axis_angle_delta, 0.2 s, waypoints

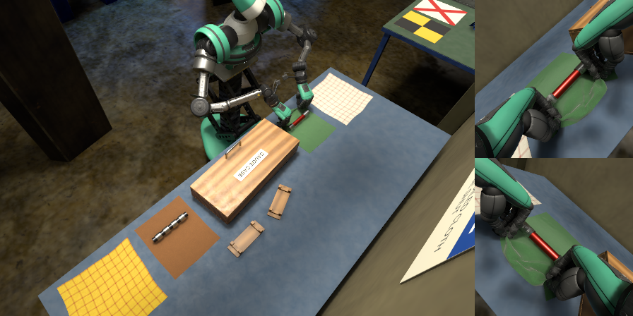R 458 -76 844, 0 9 -100, 96 28 2, 0, tips 15 34 123, 22 45 124, 3 43 123, -13 47 122, -27 49 110. L 455 67 843, -1 -10 -100, -96 27 -2, 0, tips 15 -38 123, 21 -49 125, 3 -46 125, -11 -42 119, -28 -49 109. Base. Camera 1040 -1036 2069, -39 41 -82, 70 71 2

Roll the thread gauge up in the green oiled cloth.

right position: 0.4 -0.2 1.2; rotation: 0.97 0.23 -0.04 1.0; thumb: 0.3 2.5 -1.0; index: -0.2 -1.3 -0.7; middle: 0.1 -0.4 -0.2; ring: 0.0 0.0 0.0; little: 0.0 0.0 0.0
left position: 0.3 0.1 1.2; rotation: -0.62 -0.69 0.36 0.1; thumb: 0.5 -3.5 -1.9; index: -0.3 2.3 -1.2; middle: 0.2 1.0 -0.6; ring: 0.0 0.0 -0.1; little: 0.0 0.0 0.0
base: 0.0 0.0 0.0
